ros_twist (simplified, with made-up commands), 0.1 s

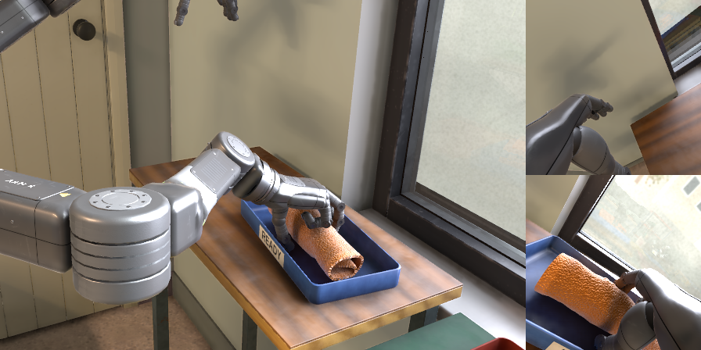R 613 -260 33, 31 -2 -95, 95 -6 31, 64, tips 15 7 124, 24 86 125, 6 86 125, -10 40 63, -21 39 58. L 568 105 326, 2 1 -100, -99 -13 -2, 96, tips 15 12 123, 21 -106 124, 4 -106 125, -13 -107 122, -28 -104 102. Camera 139 -1012 534, 41 81 -41, 90 -43 4

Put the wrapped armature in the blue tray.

right_twist: {linear: {x: 0.000, y: 0.000, z: 0.000}, angular: {x: 0.00, y: 0.00, z: 0.00}}
right_gripper: {position: 0.063}
right_thumb: {thumb_x: 0.000, thumb_y: 0.000, thumb_z: 0.000}
right_index: {index_x: 0.000, index_y: -0.014, index_z: 0.001}
right_middle: {middle_x: 0.000, middle_y: -0.012, middle_z: 0.002}
right_ring: {ring_x: 0.000, ring_y: 0.000, ring_z: 0.000}
right_little: {little_x: 0.000, little_y: 0.000, little_z: 0.000}
left_twist: {linear: {x: 0.000, y: 0.000, z: 0.000}, angular: {x: 0.00, y: 0.00, z: 0.00}}
left_gripper: {position: 0.096}
left_thumb: {thumb_x: 0.000, thumb_y: 0.000, thumb_z: 0.000}
left_index: {index_x: 0.000, index_y: 0.000, index_z: 0.000}
left_middle: {middle_x: 0.000, middle_y: 0.000, middle_z: 0.000}
left_ring: {ring_x: 0.000, ring_y: 0.000, ring_z: 0.000}
left_little: {little_x: 0.000, little_y: 0.000, little_z: 0.000}
